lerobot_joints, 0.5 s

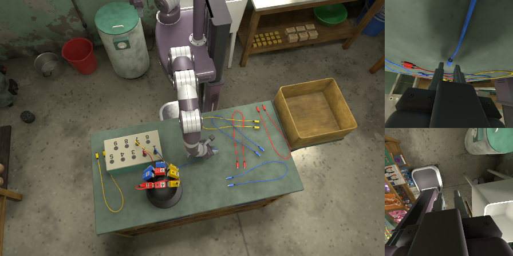R joints 51 1 41 124 0 14 -50, 208 -367 249, 0 0 -100, -1 -100 0, 26. L joints 86 74 16 92 -74 38 3, -51 487 32, -60 -17 -79, 26 -96 0, 26. Torso joints 848. Base. Camera 175 954 1446, -9 -40 -91, -98 21 1
{"right_j1.pos": 50.6, "right_j2.pos": 0.8, "right_j3.pos": 40.6, "right_j4.pos": 124.5, "right_j5.pos": 0.2, "right_j6.pos": 14.2, "right_j7.pos": -50.5, "right_grip.pos": 28, "left_j1.pos": 86.2, "left_j2.pos": 74.2, "left_j3.pos": 15.9, "left_j4.pos": 92.2, "left_j5.pos": -73.6, "left_j6.pos": 37.5, "left_j7.pos": 3.3, "left_grip.pos": 28, "t1.pos": 848.4, "forward.pos": 0.0, "left.pos": 0.0, "turn_left.pos": 0.0}

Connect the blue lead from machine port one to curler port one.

{"right_j1.pos": 50.6, "right_j2.pos": 0.8, "right_j3.pos": 40.6, "right_j4.pos": 124.5, "right_j5.pos": 0.2, "right_j6.pos": 14.2, "right_j7.pos": -50.5, "right_grip.pos": 28, "left_j1.pos": 86.2, "left_j2.pos": 76.1, "left_j3.pos": 16.0, "left_j4.pos": 90.3, "left_j5.pos": -74.0, "left_j6.pos": 37.7, "left_j7.pos": 3.7, "left_grip.pos": 28, "t1.pos": 848.4, "forward.pos": 0.0, "left.pos": 0.0, "turn_left.pos": 0.0}
